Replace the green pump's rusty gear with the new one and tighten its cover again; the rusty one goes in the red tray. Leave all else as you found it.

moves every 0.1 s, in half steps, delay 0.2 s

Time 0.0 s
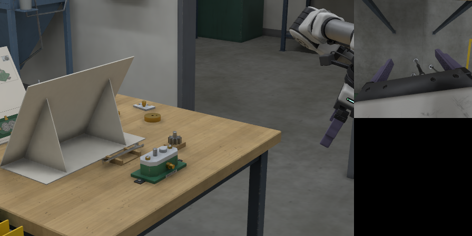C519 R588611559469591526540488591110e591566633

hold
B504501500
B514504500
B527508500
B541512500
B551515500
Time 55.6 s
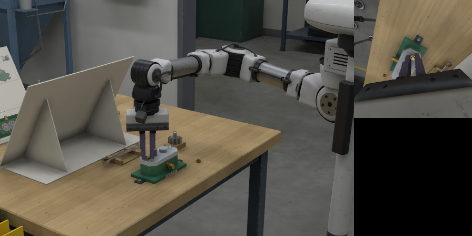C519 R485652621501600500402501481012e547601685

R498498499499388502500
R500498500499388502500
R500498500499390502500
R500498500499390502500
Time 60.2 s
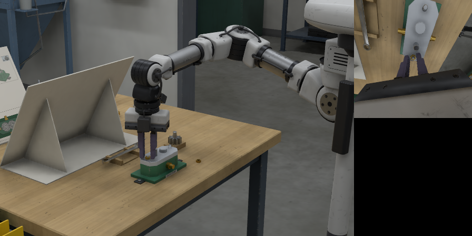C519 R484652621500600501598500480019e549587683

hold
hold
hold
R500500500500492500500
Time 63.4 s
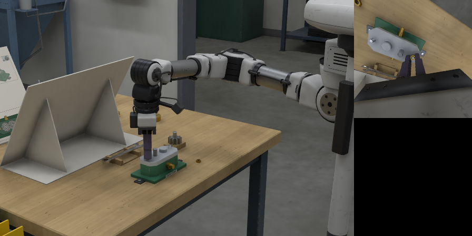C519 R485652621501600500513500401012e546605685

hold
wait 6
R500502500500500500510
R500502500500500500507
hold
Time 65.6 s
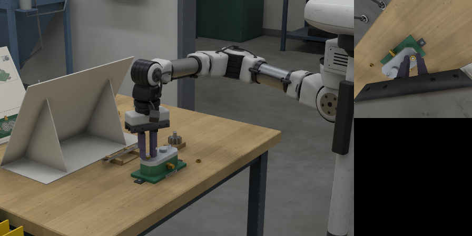C519 R485652621500600500407500462019e547603685

R500498500500610500500
R500498500498610499500e502494501
R500500500498612499500
R500502500500612500500
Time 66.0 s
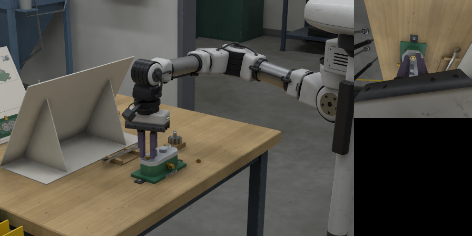C519 R485652621500600500409500540019e547600686

R500500500501610498500
R500500500500610500500
R500500500500612500500
R500500500500612500500e501490498
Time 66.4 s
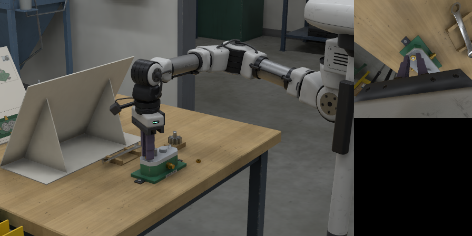C519 R484652621500600500466500594019e547598685

R500500500498612499500
R500500500498610499500
R500500500500610500500
R500500500501610498500
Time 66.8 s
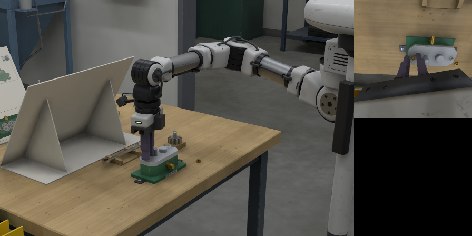C519 R484652621500600500545500589019e548595685

R500500500500612500500
R500500500498612499500
R500500500498612499500e502484497
R500500500501586498500
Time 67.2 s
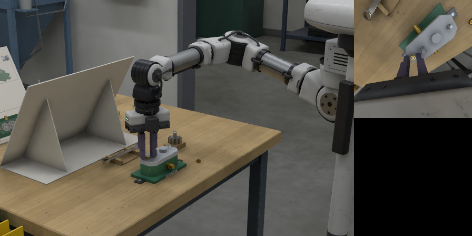C519 R484652621499600500595500530019e549591684

R500500500500544500500
hold
hold
R500500500500498500481
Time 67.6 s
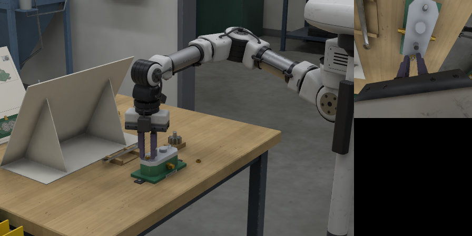C519 R484652621500600500598500481019e549588684

hold
hold
hold
hold
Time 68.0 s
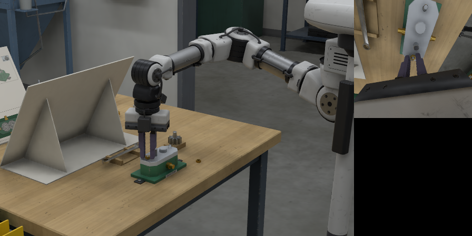C519 R485652621500600500598500481013e549588684

hold
R500500500500476500500
R500500500500434500500
R500500500500402500500
R500500500502390501500
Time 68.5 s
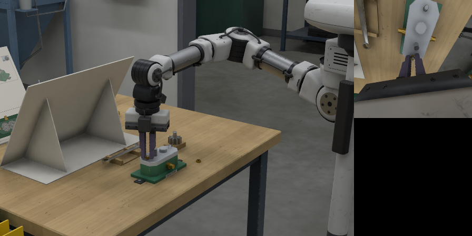C519 R485652621500600500599500487012e549588684

R500500500502390501500
R500500500502390501500
R498500499499388502500
R498500499499388502500
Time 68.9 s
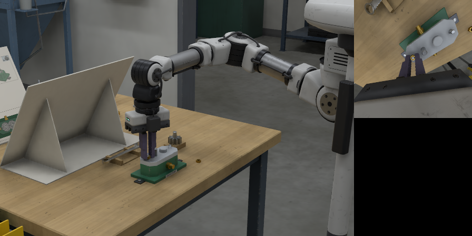C519 R485652621500600500581500558012e548592685

R498500499501390503500
R498498499499390502500e498522503
R498498499499388502500
R498498499499388502500
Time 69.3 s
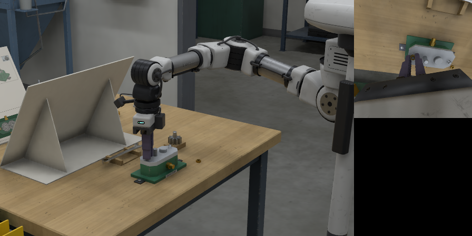C519 R485652621500600500515500599012e548595685

R498498499499388502500
R498498499499390502500
R498498499499390502500
R498498499499388502500
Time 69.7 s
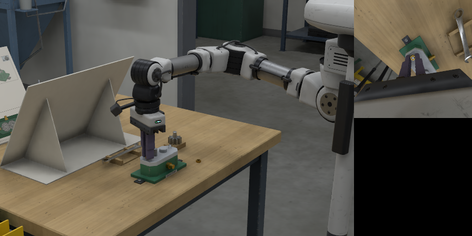C519 R485652621501600500439500579012e547599685

R498498499499388502500
R498498499499388502500
R498498499499390502500
R498498499499390502500
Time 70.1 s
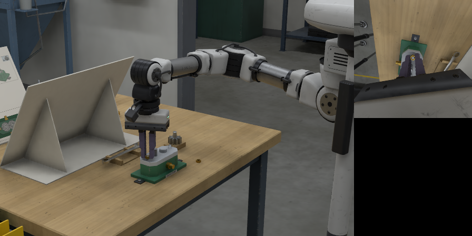C519 R485652621501600500401501511012e547601685

R498498499499388502500
R500498500499388502500
R500498500499390502500e501516503
R500498500499390502500
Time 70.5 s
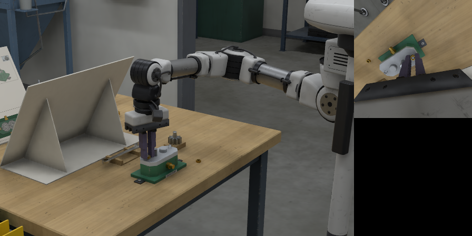C519 R485652621501600500424501436012e546603685

R500498500499388502500
R500498500499388502500
R500498500499412502500
R500498500500456500500
